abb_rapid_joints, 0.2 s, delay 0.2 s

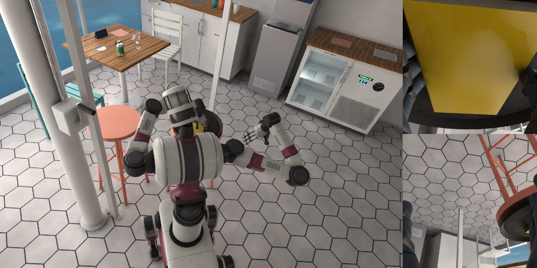R joints 136 127 104 141 -79 -97 -75, 348 -480 919, 34 0 -94, 0 100 0, 126, tips 0 -75 145, 23 74 147, 0 74 147, -23 74 147. L joints 128 -14 72 68 -87 -68 -26, 640 -189 797, 25 -9 -96, 33 94 0, 106, tips 0 64 146, 23 -60 147, 0 -60 147, -23 -60 147. Torso joints 67. Camera -658 241 2005, 69 -25 -68, -25 -96 10
T_ROB_R: MoveAbsJ [135.5,127.0,104.2,141.4,-79.5,-96.9,-74.9], vmax, fine, tool0;
T_ROB_R: g_MoveTo 126.1;
T_ROB_R: Set_thumb [0.0,-75.3,145.1];
T_ROB_R: Set_index [23.0,73.7,146.7];
T_ROB_R: Set_middle [0.0,73.7,146.7];
T_ROB_R: Set_ring [-23.0,73.7,146.7];
T_ROB_L: MoveAbsJ [128.2,-14.3,72.2,67.8,-86.7,-68.0,-26.3], vmax, fine, tool0;
T_ROB_L: g_MoveTo 106.4;
T_ROB_L: Set_thumb [0.0,64.1,145.6];
T_ROB_L: Set_index [23.0,-59.7,146.6];
T_ROB_L: Set_middle [0.0,-60.0,147.0];
T_ROB_L: Set_ring [-23.0,-60.2,146.9];
Set_torso [66.8];

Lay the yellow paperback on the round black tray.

T_ROB_R: MoveAbsJ [135.6,127.1,104.3,141.4,-79.4,-97.0,-75.0], vmax, fine, tool0;
T_ROB_R: Set_index [23.0,73.6,146.8];
T_ROB_R: Set_middle [0.0,73.6,146.8];
T_ROB_R: Set_ring [-23.0,73.6,146.8];
T_ROB_L: MoveAbsJ [128.2,-14.3,72.0,68.0,-86.9,-67.7,-26.0], vmax, fine, tool0;
T_ROB_L: g_MoveTo 112.4;
T_ROB_L: Set_thumb [0.0,67.7,145.2];
T_ROB_L: Set_index [23.0,-63.4,146.5];
T_ROB_L: Set_middle [0.0,-63.8,147.0];
T_ROB_L: Set_ring [-23.0,-64.0,146.8];
